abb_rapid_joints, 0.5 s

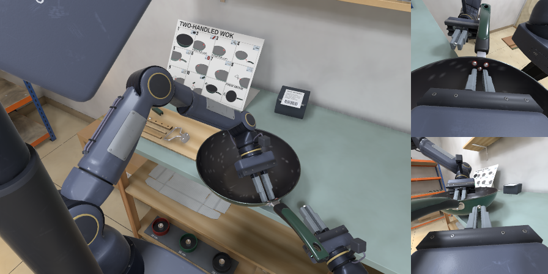R joints 78 65 44 115 58 45 14, 450 -209 74, 62 78 6, 78 -62 -1, 7. L joints -7 65 13 73 24 70 61, 447 -100 68, -51 -66 -55, -80 60 2, 13. Torso joints 527. Base. Camera -70 -199 746, 64 38 -67, 51 -86 0
T_ROB_R: MoveAbsJ [78.1,64.6,44.2,114.8,57.5,45.2,14.2], vmax, fine, tool0;
T_ROB_R: g_MoveTo 7.1;
T_ROB_L: MoveAbsJ [-7.4,65.4,12.5,73.0,23.9,69.5,61.3], vmax, fine, tool0;
T_ROB_L: g_MoveTo 13.0;
Set_torso [526.9];
Set_base [0.0,0.0,0.0];

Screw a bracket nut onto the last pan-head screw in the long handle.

T_ROB_R: MoveAbsJ [76.9,66.4,37.9,119.0,56.2,47.2,20.8], vmax, fine, tool0;
T_ROB_R: g_MoveTo 4.5;
T_ROB_L: MoveAbsJ [-9.2,66.2,9.1,69.8,25.5,74.5,73.6], vmax, fine, tool0;
Set_base [0.0,0.1,0.0];
